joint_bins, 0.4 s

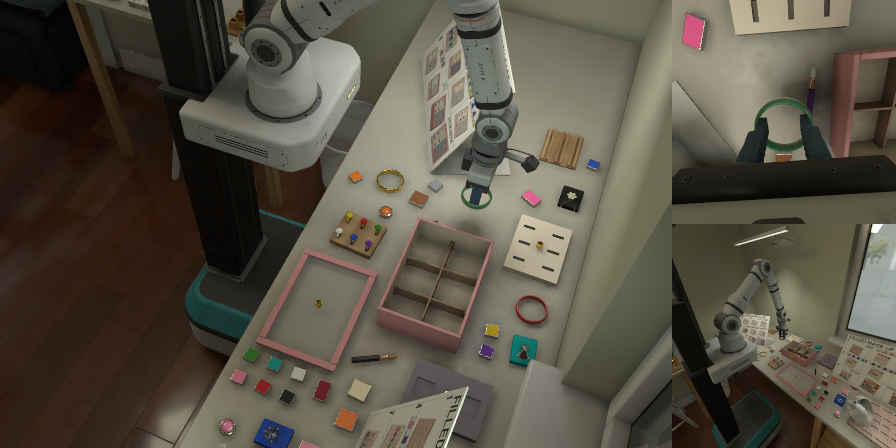R joints -1 42 119 0 19 2, 509 9 100, -1 0 -100, 0 -100 0, 36. Torso joints 581. Base. Camera 608 -993 1279, -24 55 -80, 92 39 0

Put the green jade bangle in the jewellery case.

169 130 114 128 139 87 90 128 128 128 128
